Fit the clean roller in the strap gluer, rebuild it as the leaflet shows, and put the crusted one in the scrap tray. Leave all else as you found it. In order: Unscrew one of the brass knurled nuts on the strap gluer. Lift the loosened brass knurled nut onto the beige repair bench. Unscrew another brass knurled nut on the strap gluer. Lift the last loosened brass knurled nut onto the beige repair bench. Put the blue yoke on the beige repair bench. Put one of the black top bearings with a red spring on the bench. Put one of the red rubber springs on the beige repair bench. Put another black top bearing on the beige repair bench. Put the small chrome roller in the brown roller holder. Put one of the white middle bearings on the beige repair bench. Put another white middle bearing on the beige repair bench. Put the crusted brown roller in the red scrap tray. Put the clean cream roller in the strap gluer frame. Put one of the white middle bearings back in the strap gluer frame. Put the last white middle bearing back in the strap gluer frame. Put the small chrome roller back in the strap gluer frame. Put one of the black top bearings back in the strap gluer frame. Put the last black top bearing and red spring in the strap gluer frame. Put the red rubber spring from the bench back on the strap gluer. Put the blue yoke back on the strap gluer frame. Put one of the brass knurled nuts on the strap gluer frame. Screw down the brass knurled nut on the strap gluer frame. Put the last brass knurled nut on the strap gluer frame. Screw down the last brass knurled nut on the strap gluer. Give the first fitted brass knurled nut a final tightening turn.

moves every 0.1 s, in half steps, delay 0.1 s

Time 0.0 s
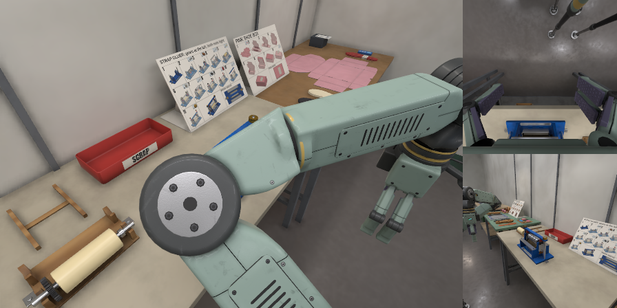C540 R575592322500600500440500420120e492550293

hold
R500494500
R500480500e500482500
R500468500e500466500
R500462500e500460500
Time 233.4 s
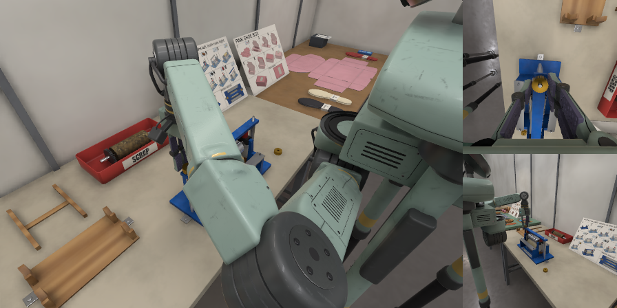C540 R477596357500600500429500571028e515560278

R500500500500620500500e496506501
R498500501500618500500e497502502
R498500501500616500500e504490502
R498500501500618500500e501494502
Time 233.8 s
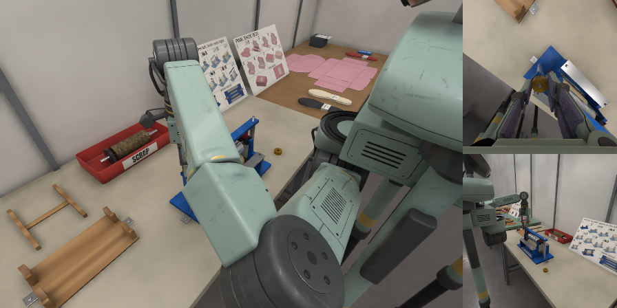C540 R477597357500600500511500599028e515560278

R498500501500620500500e494506502
R500500503500618500500e497502502
R500500503500618500500e504490502
R500500503500618500500e501494502
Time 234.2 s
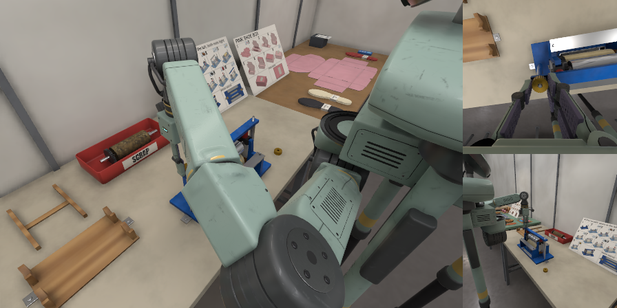C540 R477597356500600500585500552028e515560278

R501500504500618500500e494506502
R501500504500618500500e497502502
R502500503502618499500e504494499
R502500503502618499500e502498499
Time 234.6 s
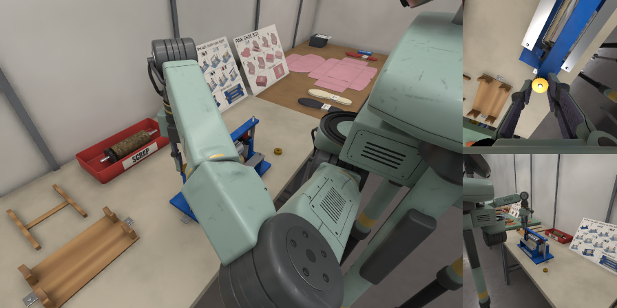C540 R476597356500600499594500467028e515560278

R502500503502620499500e496506501
R502500503502620499500e498502501
R504500502500618500500e504492502
R504500502500618500500e503496500
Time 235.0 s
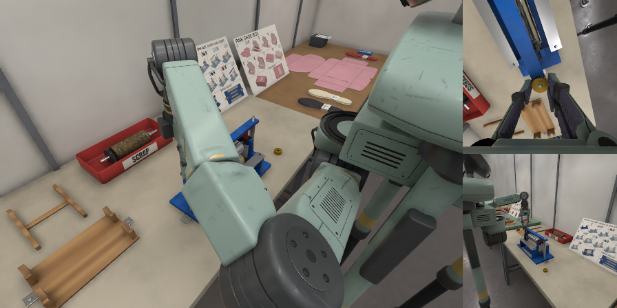C540 R476597357499600500532500405028e515560278

R504500502499616498500e496504501
R504500502499618498500e496504501
R503500500499612498500e488516501
R503500500499570498500
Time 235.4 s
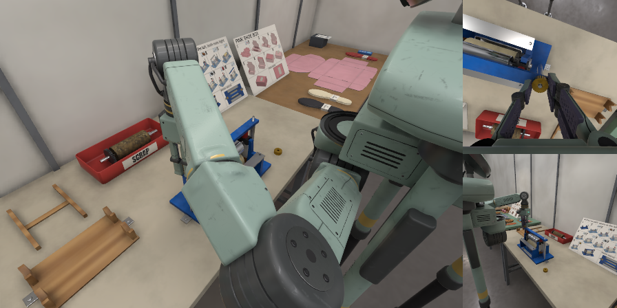C540 R476597357499600500447500415028e513562278

R503500500499524498500
hold
hold
R500500500500500500500
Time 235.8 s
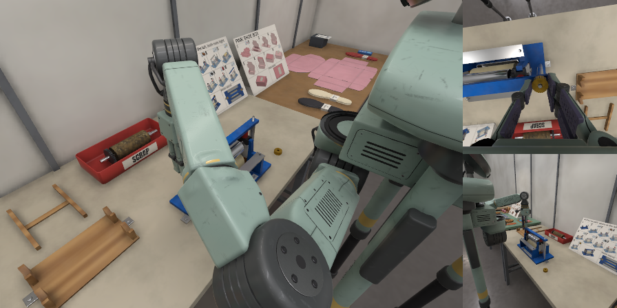C540 R476597357500600500431500428028e512563279

hold
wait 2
R502500499500494500514
R503500500500484500508
R503500500500446500500
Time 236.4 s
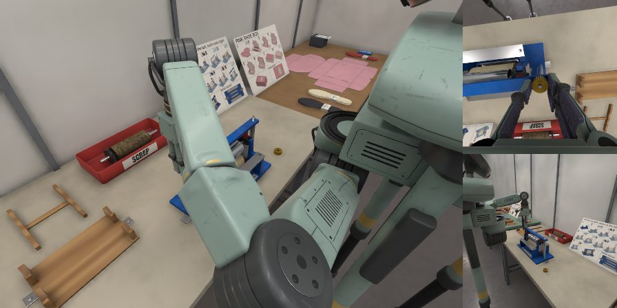C540 R477597357500600500435500424035e513562278

R500500500500406500500e533448501
R499500498500386500500e531450502
R500498500500384500500e518472501
R500500500502386499500e507492500
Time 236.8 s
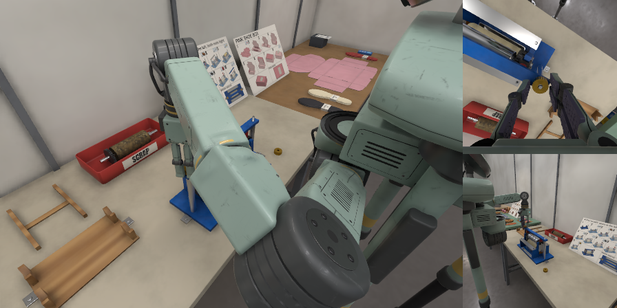C540 R477597357500600500520500402036e518553279

R499500498500386500500e502500499
R500500500500386500500e497504500
R500500500500386500500e502500499
R500500500500386500500e500500500
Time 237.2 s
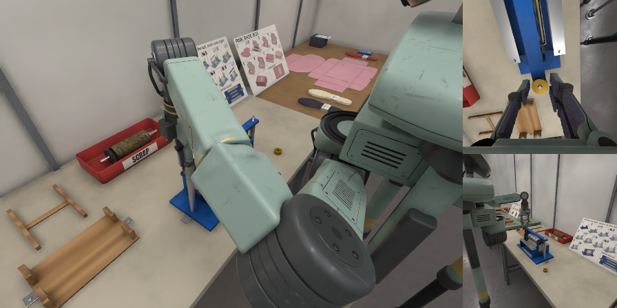C540 R477597357500600500582500443036e519553279

R500500500498384501500e494508499
R500500500498384501500e497504500
R500500500500386500500e506492501
R500500500500384500500e504496499
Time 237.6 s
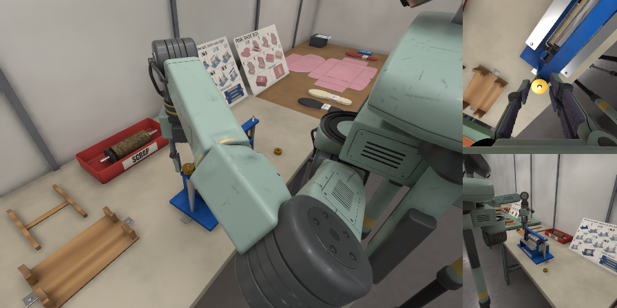C540 R477597357500600500596500527036e519553279

R500500500500386500500e496508498
R500500500500386500500e499504498
R500500500500384500500e506492501
R500500500498386501500e503494500
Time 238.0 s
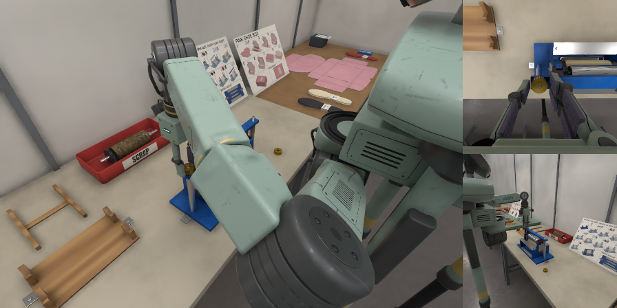C540 R477597357500600500541500591036e519553279

R500500500500384500500e496508498
R500500500500386500500e497504500
R500500500500384500500e500500500
R500500500500382500500e500500500
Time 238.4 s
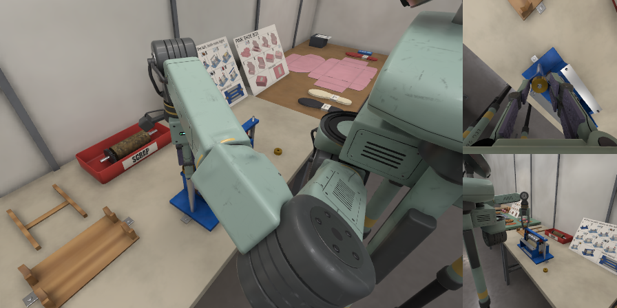C540 R477597357500600500447500585036e518553279

R500500500500392500484e496508498
R500500500500428500500e494508499
R500500500500476500500
R500500500500540500500
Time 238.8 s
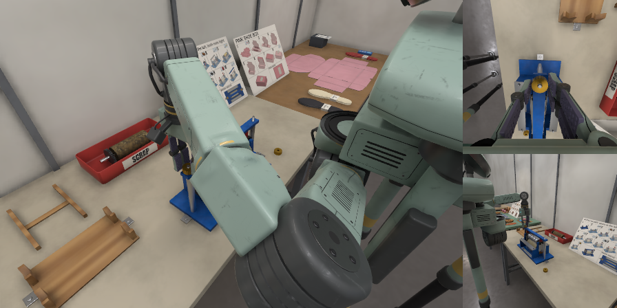C540 R477597357500600500417500555029e518555278

R500500500500592500500
R500500500500614500500e483526500
R500500500500618500500e500500500
R500500500500618500500e506492501
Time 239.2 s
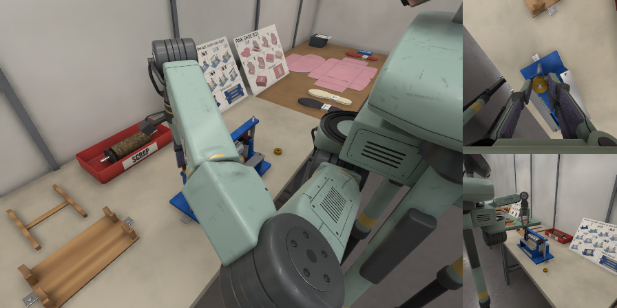C540 R477597357500600500479500598028e514560278

R500500500500620500500e498502501
R500500500500618500500e497504500
R498500501500618500500e500498500
R500500503500616500500e503494500
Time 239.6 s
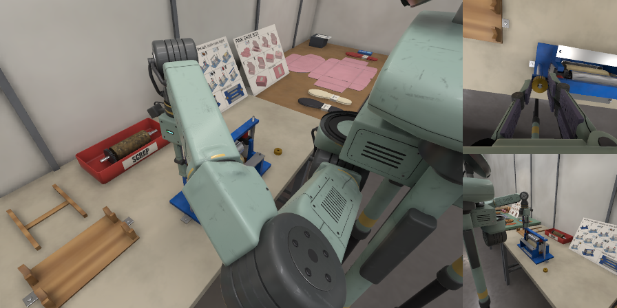C540 R477597357500600500564500577028e514560278

R500500503500616500500e498500501
R500500503500616500500e498500501
R500500503500618500500e500498500
R500500503502616499500e503496500
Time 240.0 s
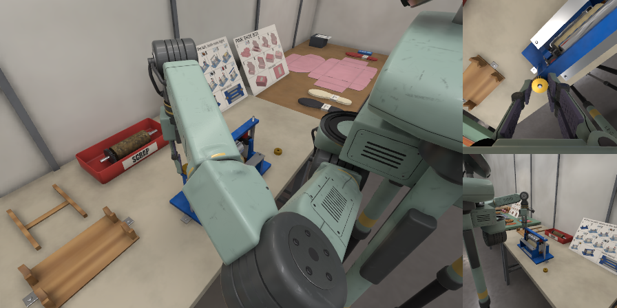C540 R476597357500600500599500487028e515560278

R501500502502618499500e498502501
R502500503500616500500e496508498
R502500503500618500500e498500501
R502500503502618499500e504492502
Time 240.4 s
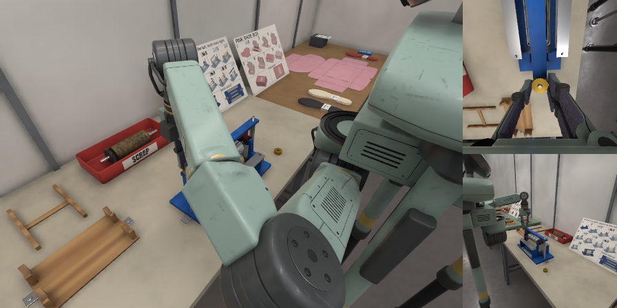C540 R476597357499600500561500421028e514560278

R502500503500618497500e500498500
R502500503499618498500e494504502
R502500503500620500500e498500501
R503500500500618500500e493512500
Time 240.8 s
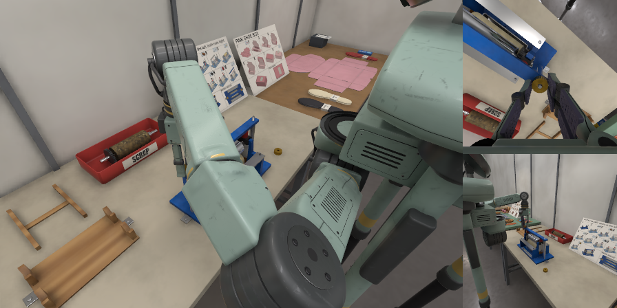C540 R476597357500600500477500403028e514560278

R503500500500610500500e494508502
R503500500499570498500
Re500498500
R503500500500504500500
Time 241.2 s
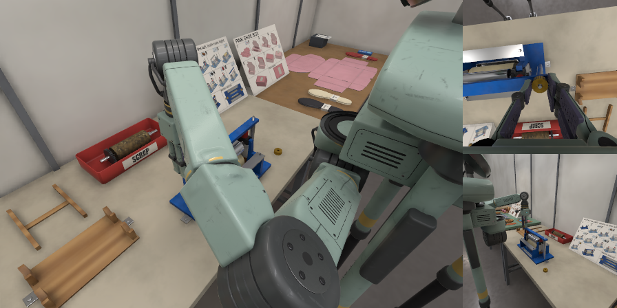C540 R476597357500600500431500427028e514561278

hold
R500500500
hold
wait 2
R500500500500500500515
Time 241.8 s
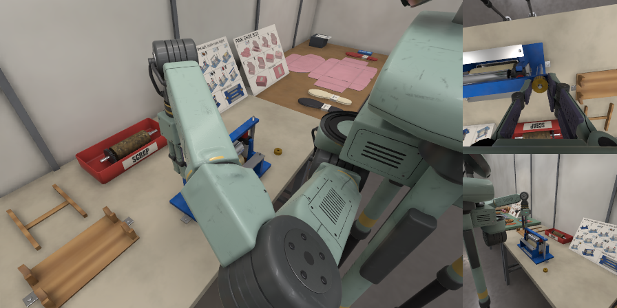C540 R476597357499600500431500428028e514561278

R500500500500500500512
hold
hold
hold
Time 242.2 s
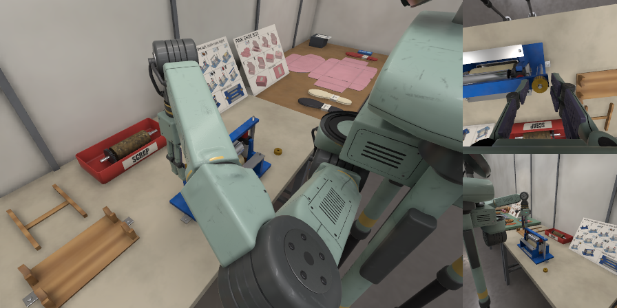C540 R476597357499600500431500428040e514561278

hold
R504474502500494500506
R509448506499484498500
R532442521499460498500
R556450536500434500500e510452517
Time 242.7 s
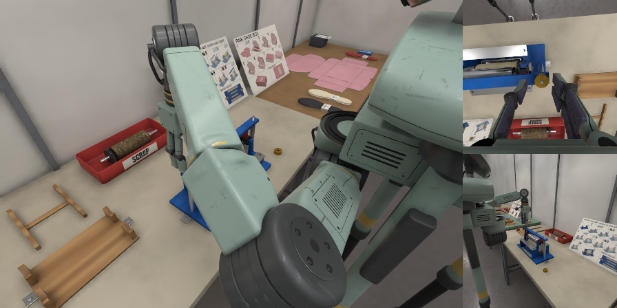C540 R480588359500600500443500418046e515554281

R575472549500418500500e489482518
R586494557502414499500e468502523
R588508560502412499500e458504531
R587518563500410500500e452500540
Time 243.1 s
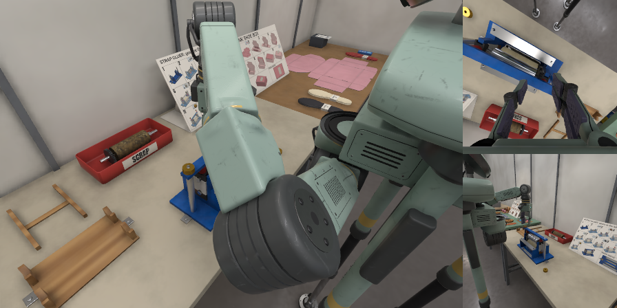C540 R500586373499600500512500401046e510551286

R586528564502410499500e451498548
R580534566502410499500e448494558
R578538567502410499500e448486568
R576542571502408499500e459470577
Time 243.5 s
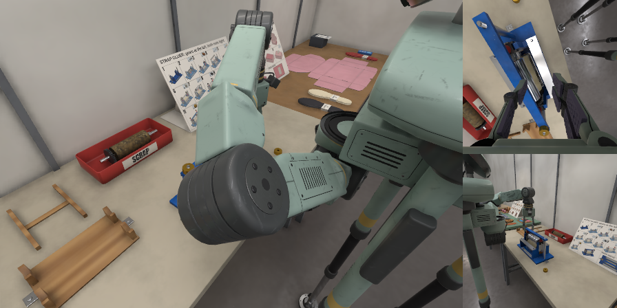C540 R515592385499600499566500425046e500548298

R574548572502406499500e471456583
R572552576502404499500e478448592
R568556579503404498500e473462609
R564560582504404499500e469474621
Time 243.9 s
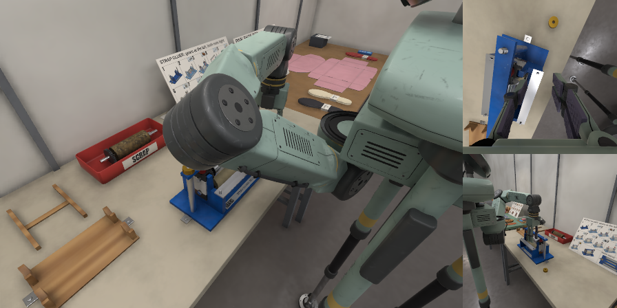C540 R530603402499600499599500487046e494537320

R562564581503406500500e467492635
R557568582503408500500e469508641
R550572580504410499500e471526637
R542570568504418499500e473544623
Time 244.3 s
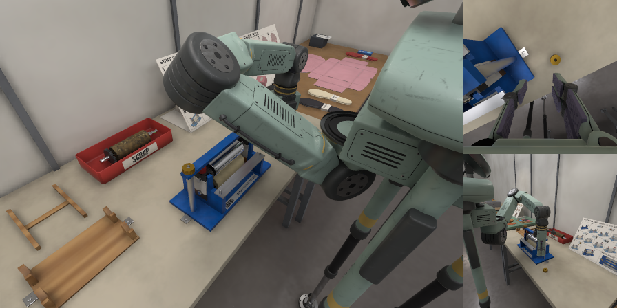C540 R543618419499600499584501555046e488538351

R530560545502436499500e474554590
R517546527502456499500e477554556
R507528513503476500500e481544529
Re485530511
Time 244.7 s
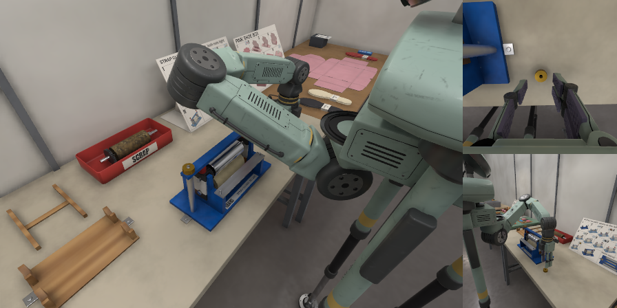C540 R547628426500600499559501580046e483548365

R503502500
hold
hold
hold
R497522500e487530507
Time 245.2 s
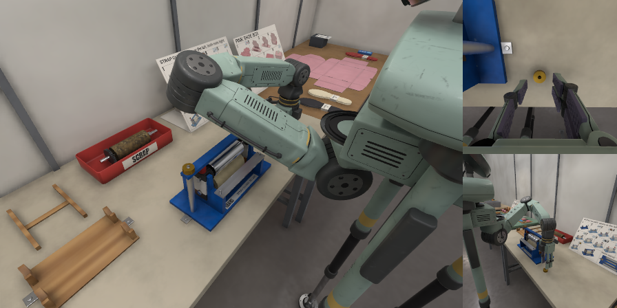C540 R547628426500600500559500581046e482550366

R497542500e479558515
R500548500e480564520
R503542500e480560517
R503526500e489540513
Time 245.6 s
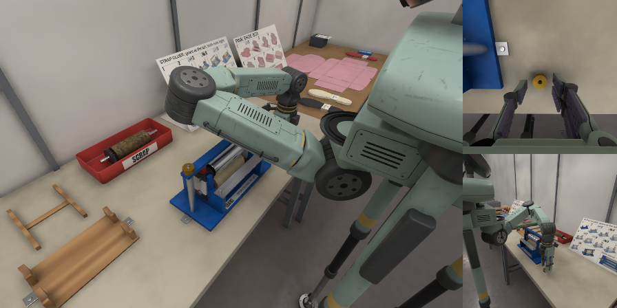C540 R547636426500600500559500581046e478563370

R500510500
hold
R500500500500500500474
R500500500
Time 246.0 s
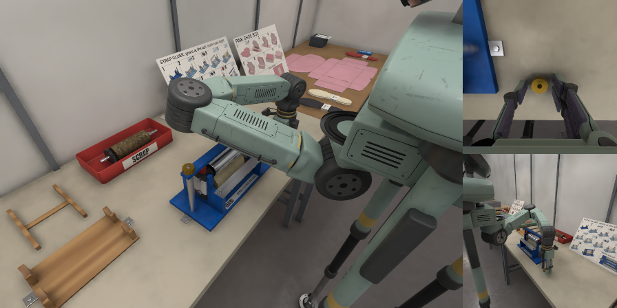C540 R547639426500600500559500581046e478565370

hold
hold
hold
hold
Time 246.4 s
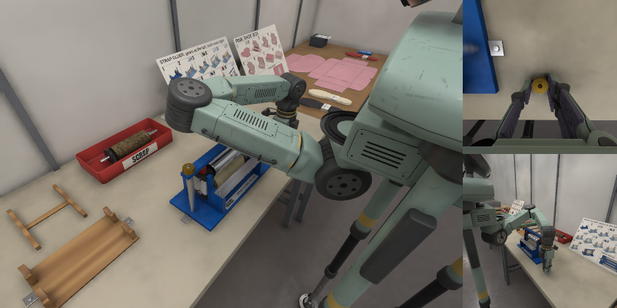C540 R547639426500600500559500581028e477565370

hold
hold
R500500500500500500490
hold
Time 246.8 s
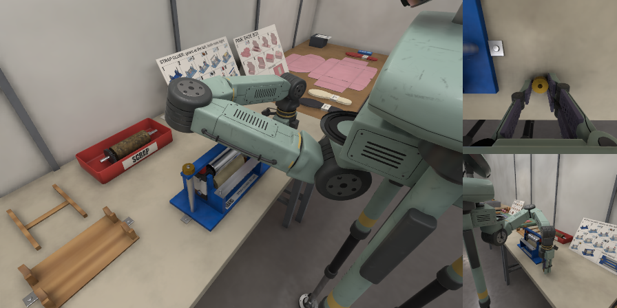C540 R547639426500600500559500581028e477565370

hold
hold
hold
R499476498500494500500
R496448498500488500500
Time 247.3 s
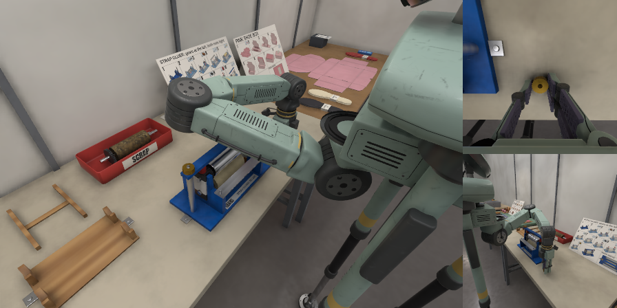C540 R547635426500600500557500582028e478564369

R488418497500474500500
R478396494500458500500e499482464
R473388490500448500500e498486460
R466386487499442498500
